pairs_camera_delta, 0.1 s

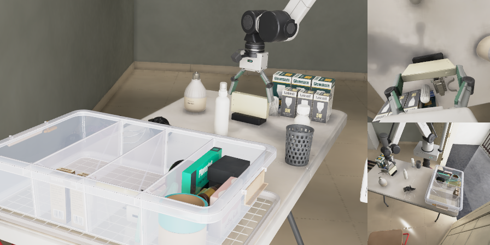R 220 -81 1728, -4 95 31, -83 -21 53, 124. Base. Camera 538, 3 -95 -31

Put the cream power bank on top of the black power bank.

position x=+0 y=+2 z=+1 grip=+2 | base forward=+0 left=+0 turn_left=+0.0
